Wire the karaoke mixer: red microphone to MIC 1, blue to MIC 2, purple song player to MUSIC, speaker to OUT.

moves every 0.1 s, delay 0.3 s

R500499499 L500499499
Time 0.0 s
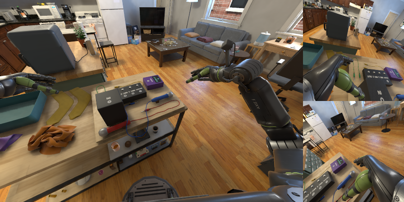C546 R557573363426559533550514585096t515488623i521606624m504606625r487607622l472604602e619588278 L404566336562563547563495423096t515512623i521394624m504394625r487393622l472396602e383594246

hold
R497498498500499503500
R492498497499499506500e500501500
R487497496497498510500e500500500
R482496494495497514500e499500501
R477495493494496518500e499501500
R474493491492496522500e499502500 L501499499
R472490489489496526500e498503500
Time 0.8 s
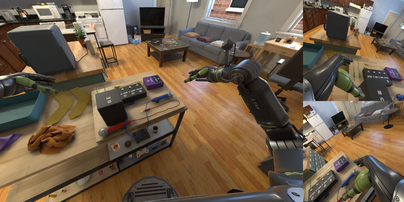C546 R554572362421553531547520586096t515488623i521606624m504606625r487607622l472604602e619589278 L404566336562563547563495423096t515512623i521394624m504394625r487393622l472396602e383594246

R470487487486496530500e499503500
R470483486483496533500e499503500
R472480486480495536500e498503500
R475477487476495538500e497504500
R479475488471495540500e497504501
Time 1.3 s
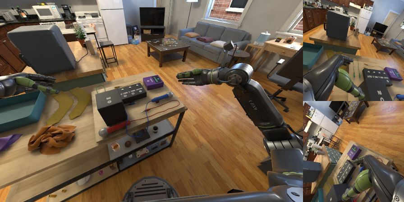C546 R538567357403518518525552582096t515488623i521606624m504606625r487607622l472604602e618590278 L404566336562563547563495423096t515512623i521394624m504394625r487393622l472396602e383594246

R484474491467495542500e498504500
R490474496463495543500e498504500
R496476501459495544500e497505500
R501480506455494544500e496505500
R506486512452493544500e496505500
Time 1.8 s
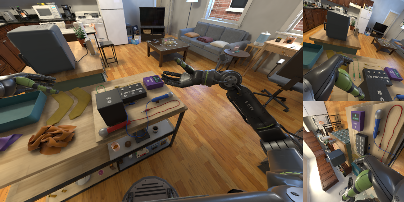C546 R526552351413455518467582547096t515488623i521606624m504606625r487607622l472604602e617591279 L404566336562563547563495423096t515512623i521394624m504394625r487393622l472396602e383594246

R509493518450493544500e496505501
R510503522449493543500e496506501
R511511524448493542500
R510521524447493541500
R507530523446494541500
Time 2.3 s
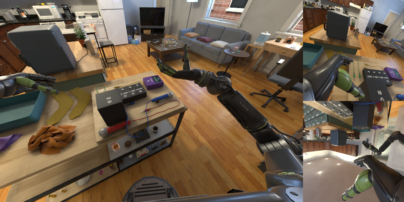C546 R528543358461435565409537481096t515488623i521606624m504606625r487607622l472604602e615593279 L404566336562563547563495423096t515512623i521394624m504394625r487393622l472396602e383594246

R505537520447495540500
R502543516448496539500
R499547511449498536500
R496548505451499533500
R495548499453501531500e497503500
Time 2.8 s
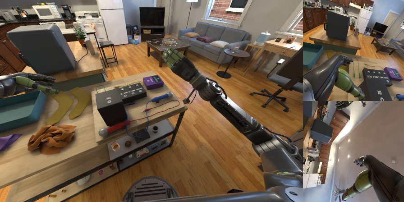C546 R533558373479501598422439484096t515488623i521606624m504606625r487607622l472604602e613596279 L404566336562563547563495423096t515512623i521394624m504394625r487393622l472396602e383594246

R493548494455502529500e498502500
R492544490458503525500e498502500
R492541487461504522500e498502501
R492537485464504519500e498502501
R492532484468504515500e498501501
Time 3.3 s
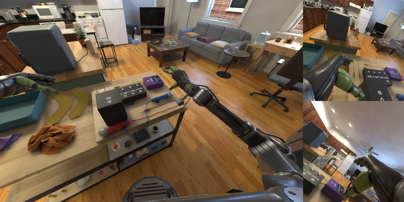C546 R530587374457561566472421554096t515488623i521606624m504606625r487607622l472604602e612598279 L404566336562563547563495423096t515512623i521394624m504394625r487393622l472396602e383594246

R493526484473504512500e498501501
R494522485477504510500e498501500
R495518486481503508500e499501500
R497512489485502506500
R498508492490501503500
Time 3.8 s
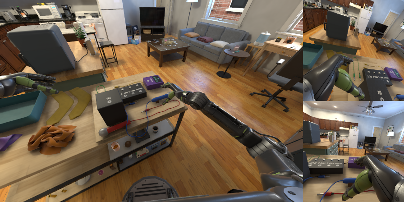C546 R524607365436573526499465594096t515488623i521606624m504606625r487607622l472604602e611599279 L404566336562563547563495423096t515512623i521394624m504394625r487393622l472396602e383594246

R499503496495501502500
hold
R501499499500500500500
hold
hold
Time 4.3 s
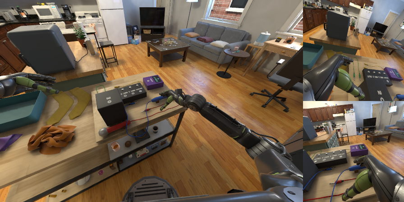C546 R522614360430570511505489599096t515488623i521606624m504606625r487607622l472604602e610600279 L404566336562563547563495423096t515512623i521394624m504394625r487393622l472396602e383594246

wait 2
R501498499
hold
R501498498
hold
R501499499
hold
